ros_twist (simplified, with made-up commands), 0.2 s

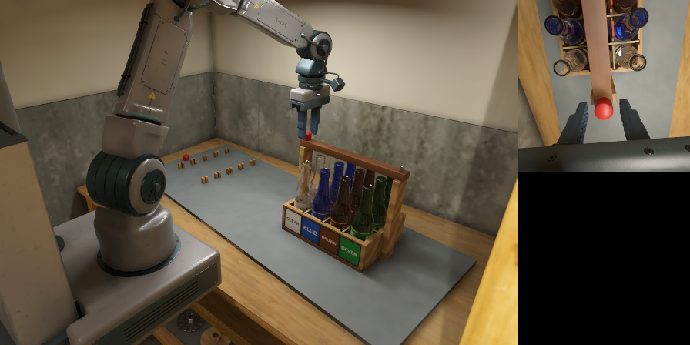R 564 -59 1128, 0 0 -100, -100 7 0, 40. Base. Camera -243 -594 1477, 67 59 -44, 66 -75 0

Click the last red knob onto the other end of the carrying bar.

twist: {linear: {x: -0.002, y: -0.002, z: 0.094}, angular: {x: 0.00, y: 0.00, z: 0.00}}
gripper: {position: 0.040}
cmd_vel: {linear: {x: 0.000, y: 0.000}, angular: {z: 0.00}}
